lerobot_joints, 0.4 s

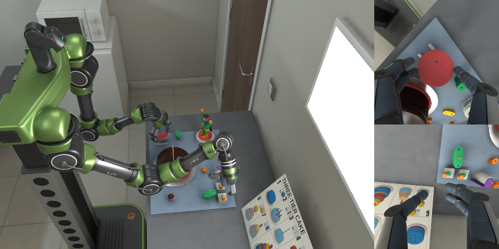R joints -7 39 85 -43 -111 -114, 673 -217 188, 5 1 -100, -20 98 0, 34, tips 0 -26 145, 12 25 147, -12 25 147. L joints -9 -12 133 -31 -93 -136, 401 228 63, 0 0 -100, 72 70 0, 73, tips 0 43 146, 12 -50 146, -12 -44 147. Torso joints 659. Base. Camera 435 -959 1370, 6 69 -72, 100 -9 0
{"right_j1.pos": -7.2, "right_j2.pos": 38.8, "right_j3.pos": 85.1, "right_j4.pos": -43.1, "right_j5.pos": -110.9, "right_j6.pos": -113.8, "right_grip.pos": 27, "right_thumb_x.pos": 0.0, "right_thumb_y.pos": -26.0, "right_thumb_z.pos": 145.4, "right_index_x.pos": 11.5, "right_index_y.pos": 24.8, "right_index_z.pos": 146.5, "right_middle_x.pos": -11.5, "right_middle_y.pos": 24.8, "right_middle_z.pos": 146.5, "left_j1.pos": -9.1, "left_j2.pos": -12.5, "left_j3.pos": 132.9, "left_j4.pos": -31.0, "left_j5.pos": -93.1, "left_j6.pos": -136.2, "left_grip.pos": 58, "left_thumb_x.pos": 0.0, "left_thumb_y.pos": 42.8, "left_thumb_z.pos": 145.5, "left_index_x.pos": 11.5, "left_index_y.pos": -50.2, "left_index_z.pos": 146.3, "left_middle_x.pos": -11.5, "left_middle_y.pos": -44.0, "left_middle_z.pos": 146.8, "t1.pos": 658.6, "forward.pos": 0.0, "left.pos": 0.0, "turn_left.pos": 0.0}

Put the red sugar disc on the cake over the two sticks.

{"right_j1.pos": -7.1, "right_j2.pos": 38.9, "right_j3.pos": 85.2, "right_j4.pos": -43.1, "right_j5.pos": -110.9, "right_j6.pos": -113.8, "right_grip.pos": 27, "right_thumb_x.pos": 0.0, "right_thumb_y.pos": -26.6, "right_thumb_z.pos": 145.3, "right_index_x.pos": 11.5, "right_index_y.pos": 25.1, "right_index_z.pos": 146.6, "right_middle_x.pos": -11.5, "right_middle_y.pos": 25.1, "right_middle_z.pos": 146.6, "left_j1.pos": -9.4, "left_j2.pos": -11.6, "left_j3.pos": 134.0, "left_j4.pos": -31.7, "left_j5.pos": -95.2, "left_j6.pos": -136.3, "left_grip.pos": 55, "left_thumb_x.pos": 0.0, "left_thumb_y.pos": 41.4, "left_thumb_z.pos": 145.4, "left_index_x.pos": 11.5, "left_index_y.pos": -50.2, "left_index_z.pos": 146.4, "left_middle_x.pos": -11.5, "left_middle_y.pos": -41.6, "left_middle_z.pos": 146.8, "t1.pos": 658.6, "forward.pos": 0.2, "left.pos": 0.1, "turn_left.pos": 0.0}
